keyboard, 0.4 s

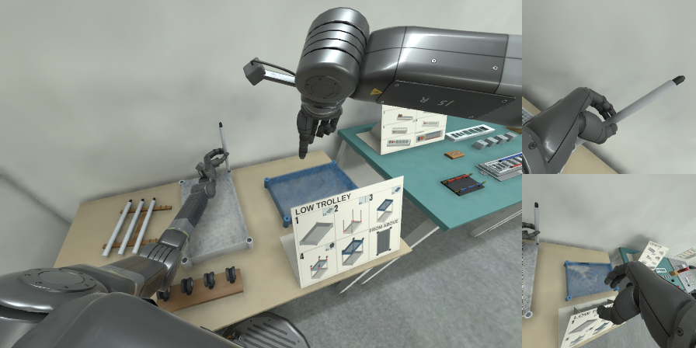R 100 257 346, 0 100 -1, 33 0 95, 44, tips 15 17 124, 24 77 125, 6 76 125, -10 40 66, -21 39 60. L -170 545 674, 67 0 74, 74 -1 -67, 12, tips 15 -34 124, 24 -60 125, 6 -60 125, -10 -42 56, -22 -42 51. Base. Head 19 45. Camera 724, 0 71 70, 100 0 0

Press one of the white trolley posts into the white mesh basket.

L> f3 x12
